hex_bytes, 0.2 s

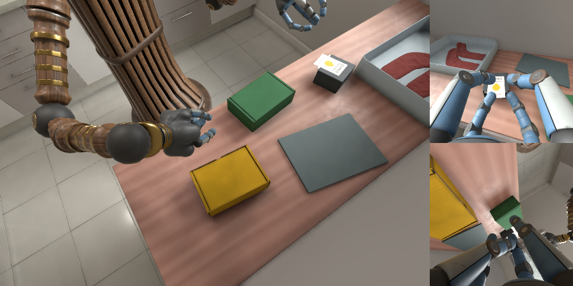R -87 580 354, 38 74 55, 43 -67 61, 0, tips 0 26 161, 32 5 190, -1 35 190, -32 3 190. L 332 556 797, 67 38 -63, -29 -66 -70, 39, tips 0 29 179, 29 0 179, 0 -29 179, -29 0 179. Base. Camera 1575, -7 89 46, 100 8 0

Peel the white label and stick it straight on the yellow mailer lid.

800800800800800800FFF800800800800800800800800800800800800800800800800800800CC080080080080080080080080080080080080077F80187B
